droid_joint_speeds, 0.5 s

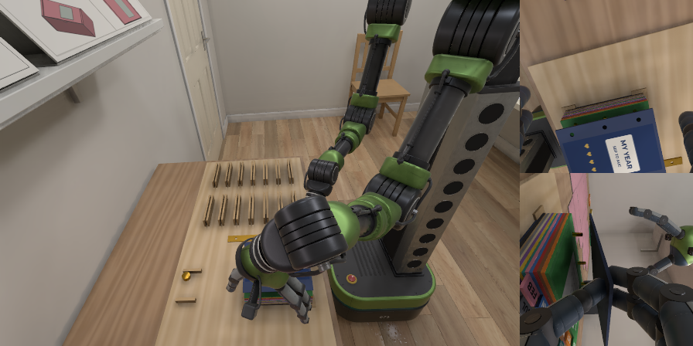R joints -56 16 78 7 -42 -16, 443 387 895, 39 92 3, -10 1 100, 0, tips 0 -7 144, 12 8 146, -12 7 147. L joints 44 31 95 37 -103 132, 526 558 963, 0 -2 -100, 94 -35 0, 126, tips 0 75 145, 12 -74 147, -12 -74 147. Torso joints 583. Base. Camera 505 800 1452, 4 -79 -62, -100 0 -7

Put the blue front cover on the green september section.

[0.00, 0.00, -0.08, 0.01, 0.07, -0.01, 1.00, 0.000, 0.000, 0.000, 0.000, 0.000, 0.000, 0.000, 0.000, 0.000, 0.00, 0.00, 0.00, 0.00, 0.00, 0.00, 0.00, 0.000, 0.000, 0.000, 0.000, 0.000, 0.000, 0.000, 0.000, 0.000, 0.000, 0.000, 0.000, 0.000]
